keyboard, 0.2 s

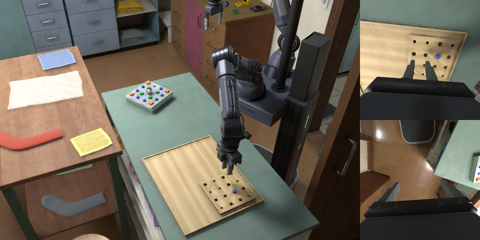R 186 849 1891, 0 100 0, -67 0 -74, 110. L 187 1060 968, 0 100 1, 45 1 -89, 27. Base. Camera 1157, 0 64 77, 100 1 0

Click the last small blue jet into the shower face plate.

L> d19 f12 s32 e1
